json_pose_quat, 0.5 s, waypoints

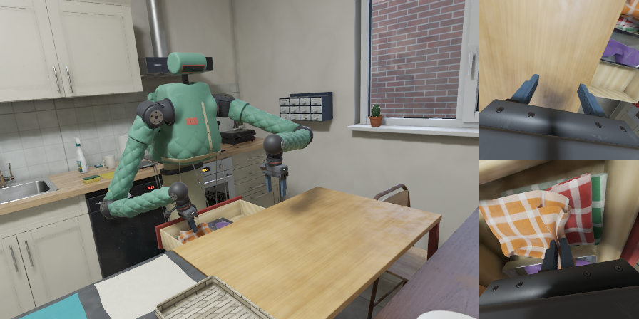R 466 -279 78, 2 24 -97, -100 0 -2, 7. L 764 -15 259, 0 0 -100, -100 0 0, 76. Base. Camera 1664 -899 707, -77 60 -23, 63 78 -8
{"right": {"position": [0.466, -0.279, 0.078], "rotation": [0.096, -0.702, 0.701, 0.078], "gripper": 0.007}, "left": {"position": [0.764, -0.015, 0.259], "rotation": [0.001, 0.706, -0.708, -0.002], "gripper": 0.076}, "base": [0.000, 0.000, 0.000]}

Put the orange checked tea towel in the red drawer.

{"right": {"position": [0.460, -0.280, 0.072], "rotation": [0.092, -0.702, 0.702, 0.081], "gripper": 0.006}, "base": [0.000, 0.000, -0.001]}
